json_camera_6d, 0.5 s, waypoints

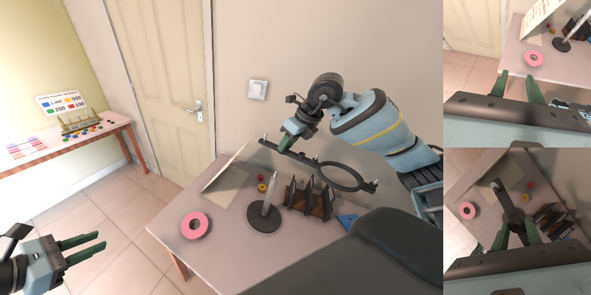R 224 -6 518, -15 64 75, 85 -30 43, 33. L -338 254 398, 45 8 89, 83 32 -45, 38. Base. Head -21 35. Camera 653, 0 -82 -58
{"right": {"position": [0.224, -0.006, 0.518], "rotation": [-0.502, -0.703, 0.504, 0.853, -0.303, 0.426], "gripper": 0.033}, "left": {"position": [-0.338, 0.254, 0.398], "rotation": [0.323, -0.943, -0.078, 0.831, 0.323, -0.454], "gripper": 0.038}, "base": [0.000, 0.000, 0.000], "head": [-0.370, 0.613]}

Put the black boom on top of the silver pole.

{"right": {"position": [0.172, 0.048, 0.480], "rotation": [-0.354, -0.741, 0.571, 0.930, -0.217, 0.295], "gripper": 0.000}, "left": {"position": [-0.339, 0.253, 0.398], "rotation": [0.324, -0.943, -0.079, 0.831, 0.323, -0.453], "gripper": 0.038}, "base": [0.000, 0.000, 0.000], "head": [-0.370, 0.613]}
